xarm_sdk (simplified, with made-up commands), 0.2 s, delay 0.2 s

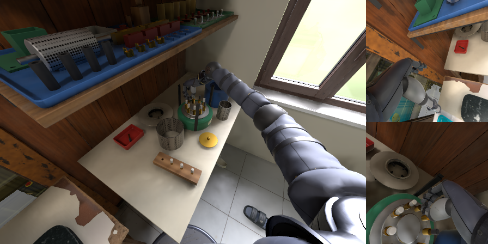R 741 -199 142, 5 4 -100, 78 62 7, 3, tips 15 37 124, 24 56 126, 6 53 125, -10 40 64, -21 39 58. L 300 399 432, 0 0 -100, -100 0 0, 96, tips 15 12 123, 21 -106 124, 4 -106 125, -13 -107 122, -28 -104 102. Base. Head -13 46. Camera 129 -19 592, 68 -16 -72, -23 -97 0
right.set_servo_cartesian([741.3, -199.3, 142.4, 176.1, 0.1, 128.3])
right.set_gripper_position(23)
right.move_thumb(15.2, 37.1, 123.8)
right.move_index(24.4, 56.3, 125.5)
right.move_middle(5.7, 53.2, 124.7)
right.move_ring(-9.6, 40.2, 63.6)
right.move_little(-20.7, 39.1, 57.6)
left.set_servo_cartesian([299.8, 399.2, 431.7, 180.0, 0.0, -90.0])
left.set_gripper_position(850)
left.move_thumb(15.1, 12.0, 123.1)
left.move_index(21.1, -105.7, 124.2)
left.move_middle(4.0, -106.2, 125.3)
left.move_ring(-12.5, -106.9, 121.5)
left.move_little(-28.1, -104.4, 102.2)
base.move(0.0, 0.0, 0.0)
head.move(-13.5, 45.7)

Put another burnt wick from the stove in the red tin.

right.set_servo_cartesian([740.7, -198.9, 164.5, 175.8, 0.1, 128.1])
right.set_gripper_position(0)
right.move_thumb(16.2, 45.4, 121.6)
right.move_index(22.4, 49.2, 123.5)
right.move_middle(5.6, 50.0, 123.3)
right.move_ring(-9.5, 40.0, 59.0)
right.move_little(-20.2, 39.2, 54.8)
left.set_servo_cartesian([299.7, 399.3, 431.7, 180.0, 0.0, -90.0])
head.move(-13.3, 45.7)
